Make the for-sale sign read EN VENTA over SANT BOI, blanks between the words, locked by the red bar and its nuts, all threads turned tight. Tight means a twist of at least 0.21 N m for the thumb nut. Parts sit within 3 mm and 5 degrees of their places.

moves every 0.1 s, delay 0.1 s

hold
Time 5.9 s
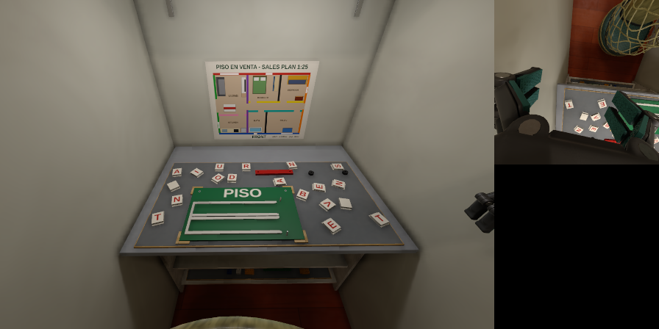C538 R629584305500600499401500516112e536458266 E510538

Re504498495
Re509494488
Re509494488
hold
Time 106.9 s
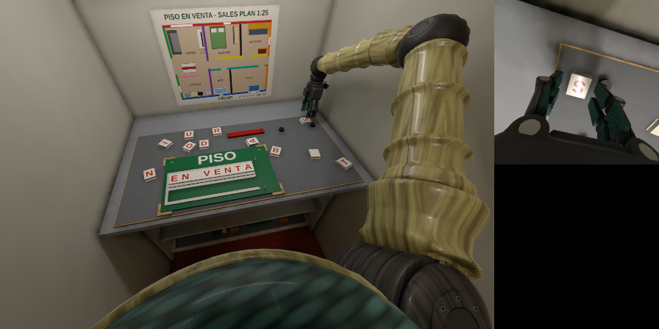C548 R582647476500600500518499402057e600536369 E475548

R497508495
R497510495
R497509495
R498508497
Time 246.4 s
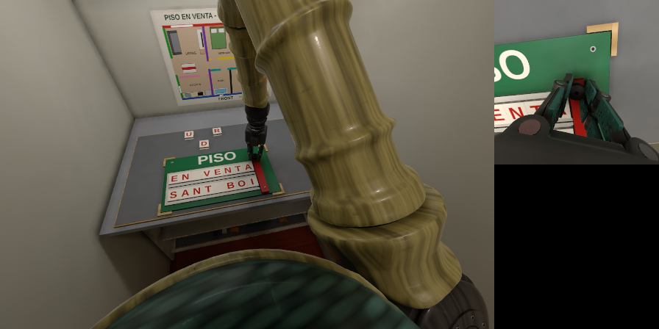C548 R507651397500600500598500482023e495488337 E475548

hold
R500500500500500500500
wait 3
R500500500500500500510
hold
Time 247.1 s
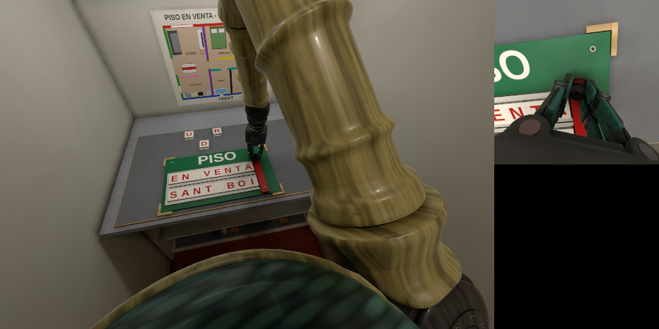C548 R507651397500600500598500481023e495488337 E475548

hold
hold
R500499499500498500500
R499499499500479499500
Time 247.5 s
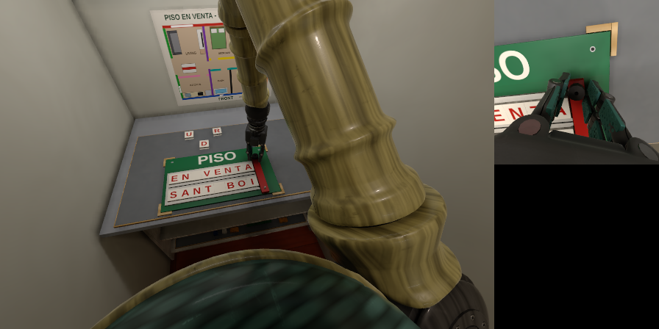C548 R507651397500600500598500482033e496488338 E475548

R499498499500457499500
R499499499500445500500
R500499500500441500500e540492512
R500500500500440500500
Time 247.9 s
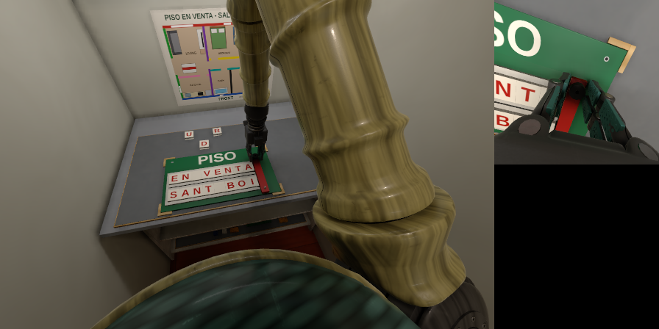C548 R507651396500600500590500544033e508485341 E475548

R500499500499440500500
R500500499499441500500
R500500500500441500500e536500510
R500500500500440500500
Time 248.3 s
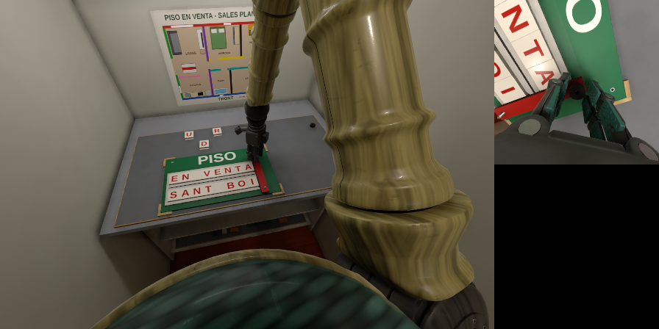C548 R507651396500600500522500598033e523484346 E475548

R500500500499440500500
R500500500499441500500e537504511
R500500500500441500500e539505511
R500499500500441500500
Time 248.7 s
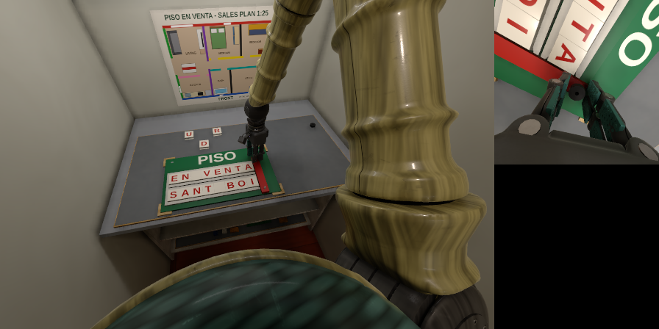C548 R507651397500600500437500578033e539485350 E475548

R500500499500441500500e541510510
R500500499500440500500
R500500500499440500500e545516511
R500500500499441499500e545519512
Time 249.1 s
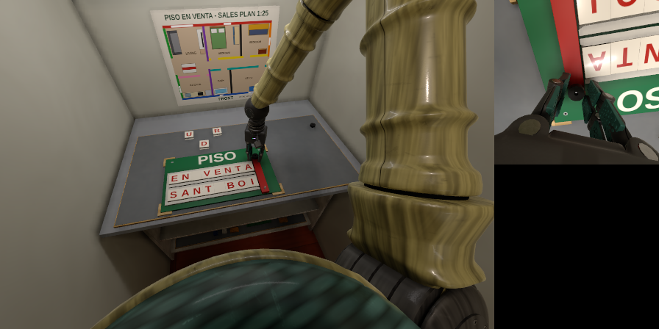C548 R507650396500600500400500500033e557490355 E475548

R500500500500441500500
R499500500500440500500
R499500499499440500500e539524509
R499500499499441500500
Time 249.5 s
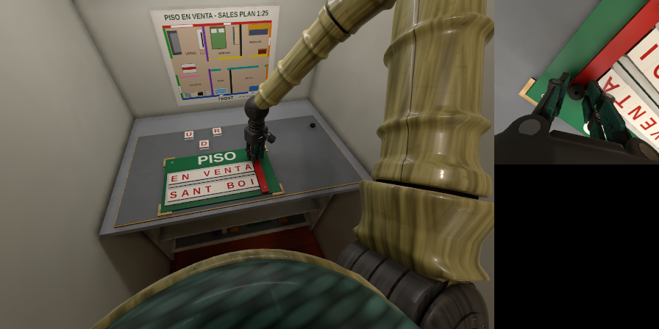C548 R507650397500600500437500422033e574500359 E475548

R500500500500443500500e533524506
R500500500500444500500
R499500499499445500500
R499500499499445500500e522520505
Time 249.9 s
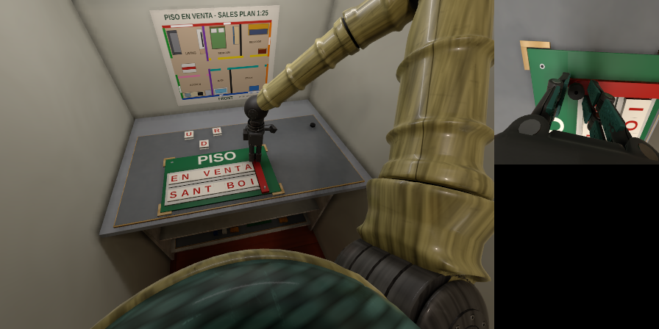C548 R507650397500600500517500402033e586509361 E475548

R499500499500445500500
R500500500500452500486e516516503
R500500500500473500500
hold
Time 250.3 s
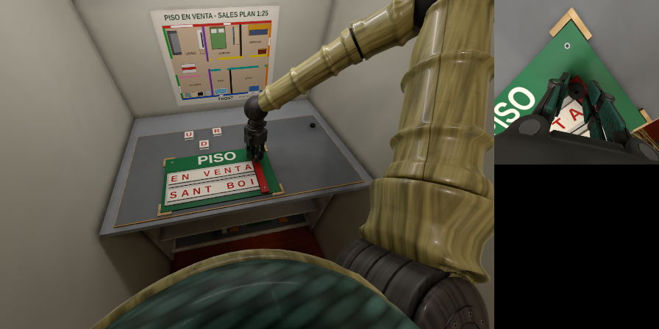C548 R507650397500600500579500438024e593515363 E475548

R499500499500499500500
R499500499500507500500
R499500499500527500495
R500500499500546500500e486487498
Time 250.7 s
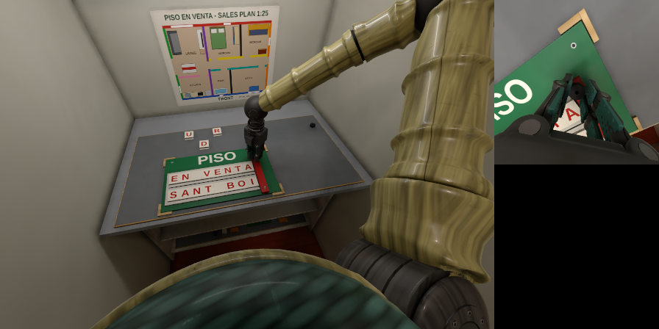C548 R507650397500600500575500433024e591513362 E475548

R500500499500554500500
R500500499501555500500e480482496
R500500499501556500500
R500500499500557500500
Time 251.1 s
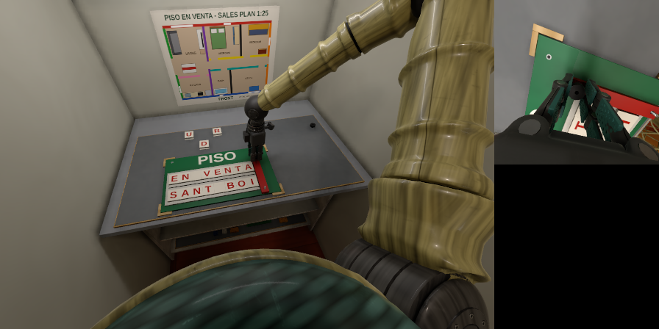C548 R507650397500600500506500400024e583506361 E475548

R500500499500558500500e469477494
R500500499500559499500e466477493
R500500498500560499500
R500499498501560499500e458477491
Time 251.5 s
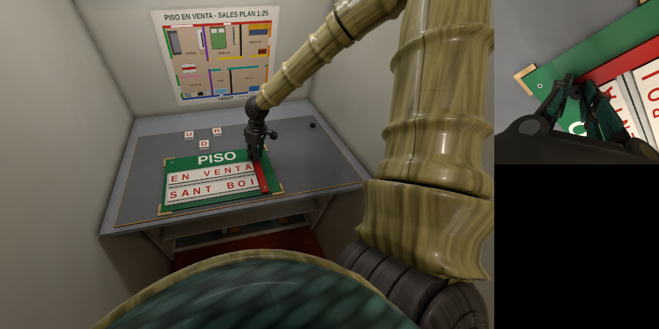C548 R507650397499600500428499431023e569496358 E475548

R500499498501560499500
R500499499500561500500
R500499499500561500500
R500499499500560499500e455486489
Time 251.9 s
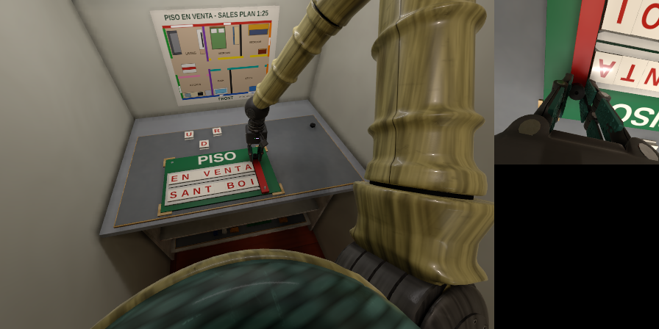C548 R507651397499600500401499514023e551488353 E475548

R500499499500560499500
R500499499501560499500
R500499499501560499500e458492488
R499499499500560499500
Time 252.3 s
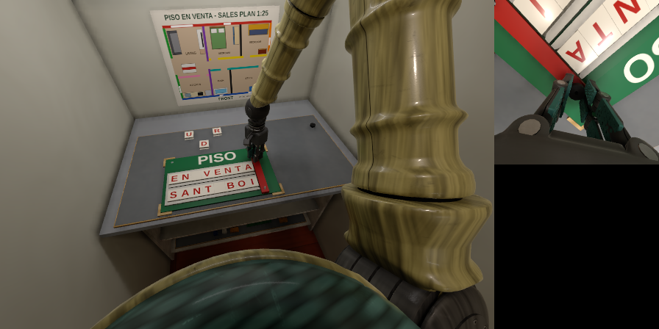C548 R507651397500600500449500586023e534485349 E475548

R499498499500560500500
R499498499500560500500
R499498499500560499500e464499489
R499498499501559499500
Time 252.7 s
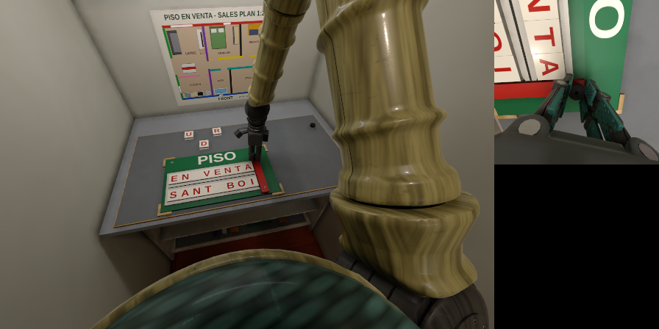C548 R507651397499600500535501594023e519484345 E475548

R499498499501559500500
R499498499500560500500
R499498499500557500500e462505488
R499498499500553499500
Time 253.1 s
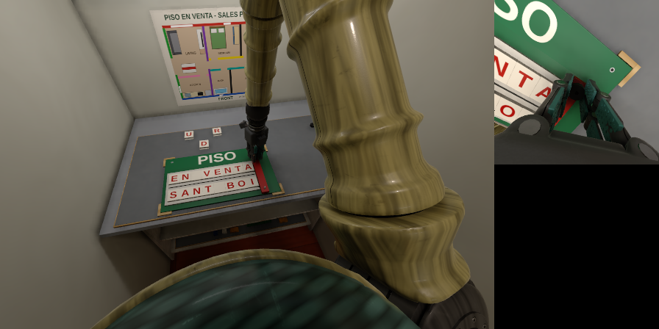C548 R507651397499600500595501532023e504485340 E475548

R498498499500542499500
R498498500500522500500
R498498499500507500500
hold
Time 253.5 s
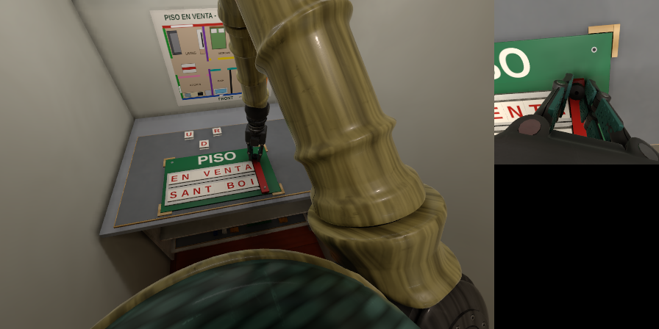C548 R507651397500600500598500483023e495488337 E475548

R499498499500499500500
R499499499500500500500
hold
hold
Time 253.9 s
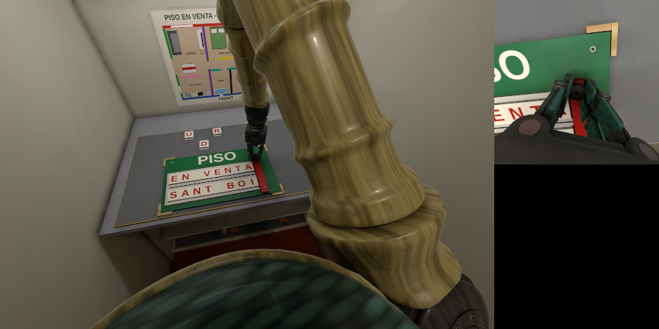C548 R507651397500600500598500481023e494488337 E475548

hold
R499499500500499500510
hold
hold
R500500499
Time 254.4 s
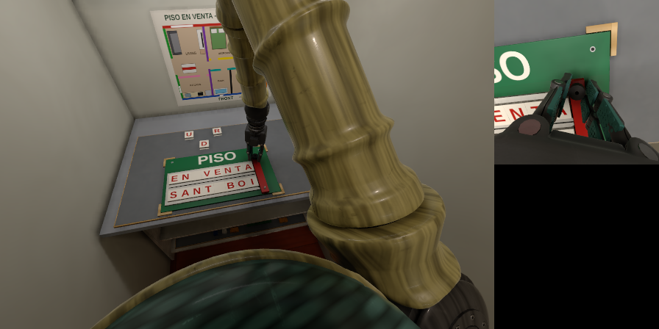C548 R507651397500600500598500481033e494488337 E475548

R500500499500492500500
R500500499500471500500
R500499499500450500500
R500500500499441500500
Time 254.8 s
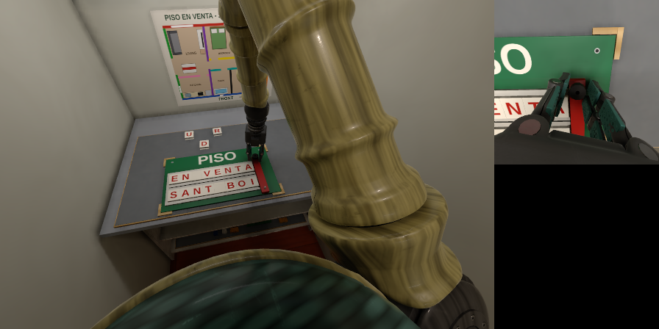C548 R507651397500600500600500510033e502486339 E475548

R500500500499440500500e537494512
R500499500500441500500
R500499499500441500500e537496510
R500500499500440500500
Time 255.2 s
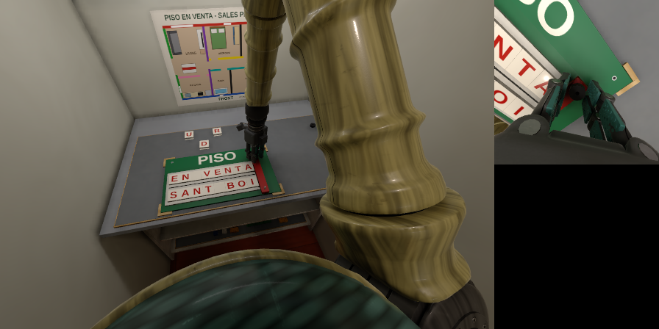C548 R507651396500600500555500584033e517484344 E475548

R500500500500440500500
R500500500500441500500e536502510
R500500500500441500500
R501500500500441499500e538505511
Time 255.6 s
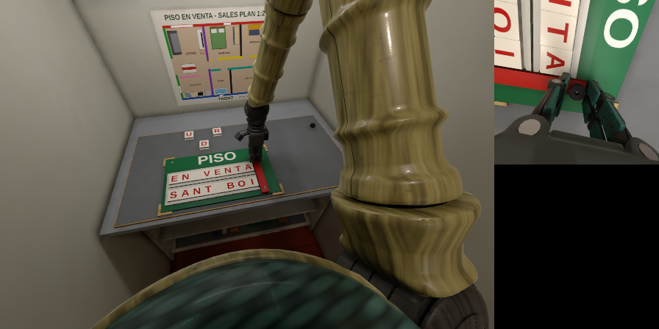C548 R507651396500600500469500595033e532484348 E475548

R500500500499440499500
R500500500499440500500
R500500500499441500500
R500500499500441500500
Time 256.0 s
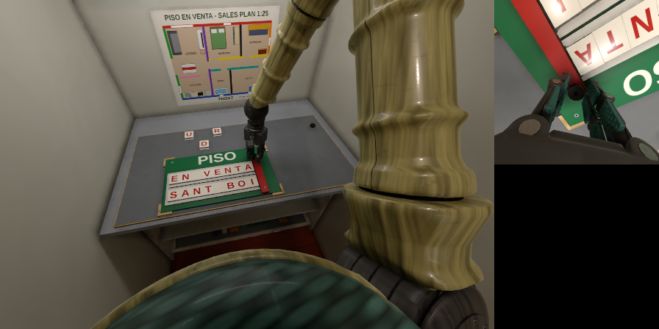C548 R507651397500600500406500535033e549488353 E475548

R499500499500440500500e544516510
R500500500499440500500
R501500500499441500500
R500500500500441500500e541522509
